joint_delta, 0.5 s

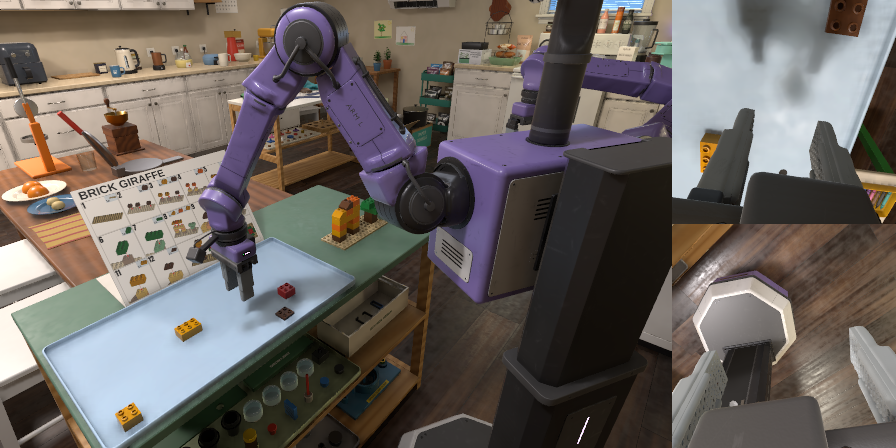R joints 155 70 51 129 79 119 -167, 355 -260 290, 0 0 -100, 0 -100 0, 94. L joints 167 23 -53 124 4 -35 -106, 263 532 103, 0 -1 -100, -89 -46 0, 44. Torso joints 688. Base. Camera -465 564 618, 84 -29 -46, -34 -94 -2

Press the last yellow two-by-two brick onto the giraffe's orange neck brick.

R500499500500500500500500 L460612316343673445200500 B500500500
